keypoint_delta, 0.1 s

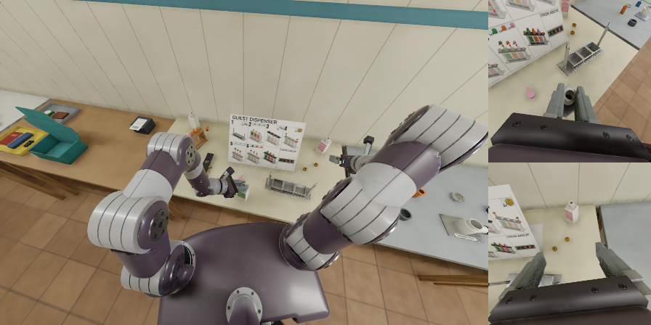R 447 593 426, 13 73 67, 99 -6 -13, 94. L -3 713 354, 72 62 33, 42 0 -91, 23. Base. Camera 1709, 0 82 57, 100 0 0

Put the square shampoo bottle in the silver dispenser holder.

R501500500500501500500501500 L545493496488500527505500488 B500500500
